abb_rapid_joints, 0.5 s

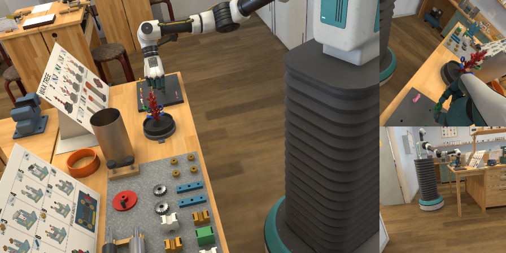R joints 23 54 64 86 -93 -84, 404 -530 918, 0 0 -100, 41 91 0, 6, tips 16 31 124, 16 61 125, 6 44 68, -10 41 61, -21 40 55. Torso joints 413. Base. Camera 870 633 1657, -34 -72 -60, -83 53 -16
MoveAbsJ [22.7,54.4,64.4,86.0,-93.0,-83.7], vmax, fine, tool0;
g_MoveTo 6.1;
Set_thumb [15.5,31.3,124.4];
Set_index [15.9,61.4,125.2];
Set_middle [6.5,43.6,68.4];
Set_ring [-9.6,40.9,61.1];
Set_little [-21.4,40.2,55.1];
Set_torso [413.4];
Set_base [0.0,0.0,0.0];

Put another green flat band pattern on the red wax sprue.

MoveAbsJ [1.9,67.3,98.1,79.9,-67.8,-60.3], vmax, fine, tool0;
g_MoveTo 0.0;
Set_thumb [15.4,35.3,123.4];
Set_index [16.3,58.2,124.3];
Set_middle [6.4,43.5,68.3];
Set_ring [-9.6,41.1,61.1];
Set_little [-21.1,40.2,54.9];
Set_base [0.0,-0.1,0.0];
